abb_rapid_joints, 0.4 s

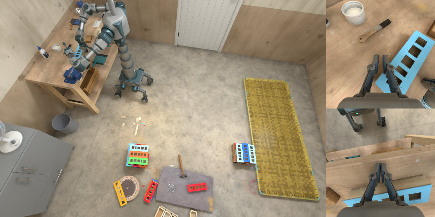R joints 93 -9 -122 79 98 -59 -87, 417 121 854, 0 0 -100, 13 99 0, 2. L joints 58 56 -75 101 70 -35 0, 569 195 914, 52 -51 -69, -70 -71 0, 10. Torso joints 412. Base. Camera -755 1325 2316, 9 -42 -90, -98 -21 0
T_ROB_R: MoveAbsJ [92.7,-9.0,-121.7,78.9,98.4,-58.7,-87.2], vmax, fine, tool0;
T_ROB_R: g_MoveTo 2.5;
T_ROB_L: MoveAbsJ [57.8,55.6,-74.7,100.9,69.6,-34.9,-0.3], vmax, fine, tool0;
T_ROB_L: g_MoveTo 10.3;
Set_torso [411.9];
Set_base [0.0,0.0,0.0];

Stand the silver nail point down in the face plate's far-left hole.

T_ROB_R: MoveAbsJ [92.8,-8.9,-121.6,79.0,98.5,-58.9,-87.3], vmax, fine, tool0;
T_ROB_R: g_MoveTo 2.9;
T_ROB_L: MoveAbsJ [57.8,55.6,-74.7,100.9,69.5,-34.9,-0.2], vmax, fine, tool0;
Set_base [-0.1,0.0,0.0];
